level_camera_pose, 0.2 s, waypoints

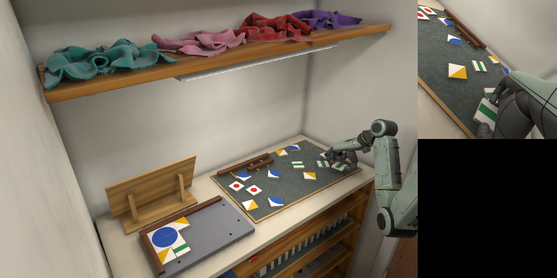R 546 730 1001, 0 100 0, -65 0 76, 27, tips 22 25 129, 22 88 131, 8 52 79, -14 50 71. Camera 769, -3 48 88, 100 6 0
R636682500500600500435500576027t500500500i500500500m500500500r500500500

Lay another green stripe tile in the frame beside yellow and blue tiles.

R627677495500600501437499577012t500506498i501492498m500500498r500501497
